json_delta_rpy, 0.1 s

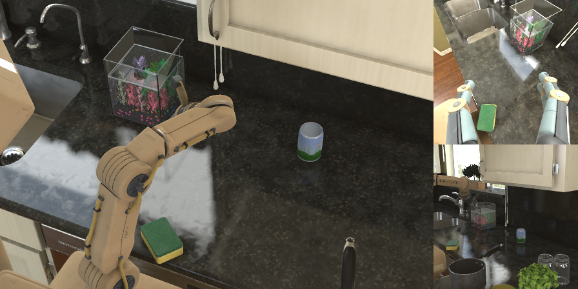R 402 37 1179, 38 65 -66, 86 -51 -1, 101, tips 0 -58 124, 10 58 124, -10 58 124. Camera -557 -510 2223, 64 29 -71, 40 -91 -2

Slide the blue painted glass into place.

{"arm": {"position": {"x": 11.3, "y": -8.1, "z": -6.7}, "rotation": {"roll": -0.1, "pitch": 0.1, "yaw": -4.4}, "grip": 0.91, "thumb": {"thumb_x": 0.0, "thumb_y": 5.9, "thumb_z": 0.9}, "index": {"index_x": 0.0, "index_y": -4.2, "index_z": 0.8}, "middle": {"middle_x": 0.0, "middle_y": -4.2, "middle_z": 0.8}}}
